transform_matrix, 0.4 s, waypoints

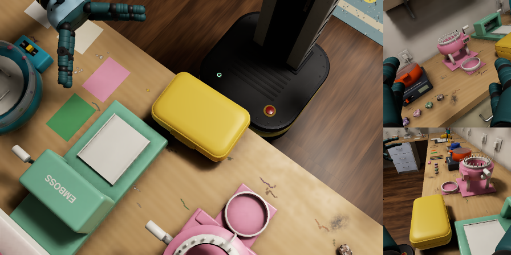R 528 -122 269, 10 97 -23, 99 -13 -8, 112, tips 19 -94 113, 19 94 113, -19 94 113, -19 -94 113. L 276 429 224, 93 -37 -7, -36 -83 -43, 112, tips 19 66 131, 19 -66 131, -19 -66 131, -19 66 131. Camera 688 220 902, -21 -20 -96, -63 78 -2
right matrix: 0.108 0.989 0.104 0.528 0.223 -0.126 0.967 -0.122 0.969 -0.081 -0.234 0.269; gripper: 0.112; thumb: 0.019 -0.094 0.113; index: 0.019 0.094 0.113; middle: -0.019 0.094 0.113; ring: -0.019 -0.094 0.113
left matrix: -0.099 -0.360 0.928 0.276 -0.426 -0.827 -0.367 0.429 0.899 -0.432 -0.072 0.224; gripper: 0.112; thumb: 0.019 0.066 0.131; index: 0.019 -0.066 0.131; middle: -0.019 -0.066 0.131; ring: -0.019 0.066 0.131

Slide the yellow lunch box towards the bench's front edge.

right matrix: 0.033 0.999 0.015 0.483 0.669 -0.033 0.743 -0.014 0.743 -0.015 -0.669 0.206
left matrix: -0.100 -0.360 0.928 0.276 -0.426 -0.827 -0.367 0.429 0.899 -0.432 -0.070 0.224
